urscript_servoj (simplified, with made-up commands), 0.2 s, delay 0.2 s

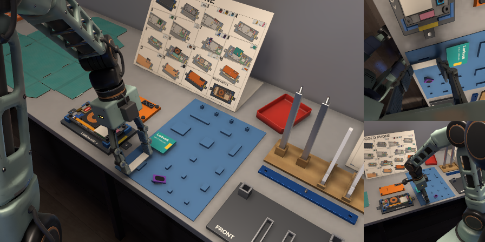R joints -17 17 -6 124 -17 47 130, 385 4 36, -7 -26 -96, 96 -29 0, 67. Torso joints 347. Base. Camera -87 -291 671, 68 25 -68, 36 -93 1
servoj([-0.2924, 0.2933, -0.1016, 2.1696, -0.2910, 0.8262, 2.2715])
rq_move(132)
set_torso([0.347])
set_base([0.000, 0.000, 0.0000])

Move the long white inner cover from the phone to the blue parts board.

servoj([-0.2946, 0.3028, -0.1036, 2.1730, -0.2947, 0.8120, 2.2776])
rq_move(151)
set_base([0.000, 0.000, -0.0001])
